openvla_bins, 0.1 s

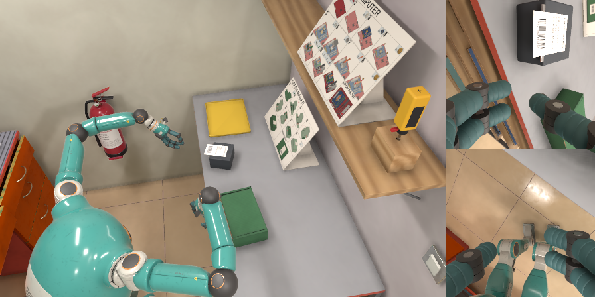R -94 282 1439, -19 48 86, 68 69 -23, 42, tips 0 -30 145, 12 29 147, -12 29 147. L -217 -25 1751, 74 54 40, 63 -36 -69, 15, tips 0 16 144, 12 -16 146, -12 -16 146. Base. Camera 1404, -5 -68 -73

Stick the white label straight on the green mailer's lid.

128 128 128 128 128 128 85 128 128 128 128 128 128 128 128 128 140 119 137 121 129 115 44 128 128 128 128 128 128 128 128 128 128 128 128
